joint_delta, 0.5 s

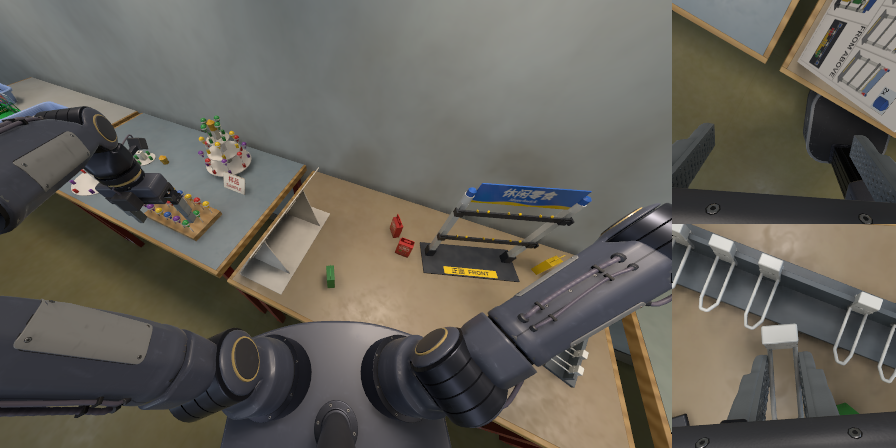R joints 50 40 -22 85 -32 26 71, 226 -713 112, -18 -37 -91, -95 31 6, 23. L joints 18 3 -2 93 -19 77 -17, 370 411 402, 0 0 -100, 0 -100 0, 110. Torso joints 567. Base. Head 0 54. Camera 45 -1 831, 58 0 -81, 0 -100 0

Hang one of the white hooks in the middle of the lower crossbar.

R575359735637474481142494 L500500500499500501500500 B500500500 E500500
